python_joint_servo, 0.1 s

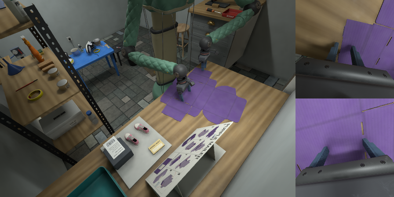R joints 4 27 -22 104 28 -81 -4, 646 -250 17, 23 13 -97, 49 -87 0, 100. L joints 39 35 -89 116 29 -81 115, 480 34 27, 18 -2 -98, 49 -87 11, 36. Torso joints 929. Base. Camera 1234 -705 860, -63 18 -76, 41 90 -13
right.servo_j([0.066, 0.476, -0.377, 1.820, 0.485, -1.418, -0.068])
right.gripper.move(0.100)
left.servo_j([0.672, 0.616, -1.548, 2.028, 0.509, -1.416, 1.999])
left.gripper.move(0.036)
torso.move(0.929)
base.move(0.000, 0.000, 0.000)

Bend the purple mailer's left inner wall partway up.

right.servo_j([0.063, 0.470, -0.382, 1.801, 0.477, -1.401, -0.069])
left.servo_j([0.663, 0.608, -1.550, 2.005, 0.500, -1.404, 1.995])
torso.move(0.928)
base.move(0.000, 0.000, 0.001)
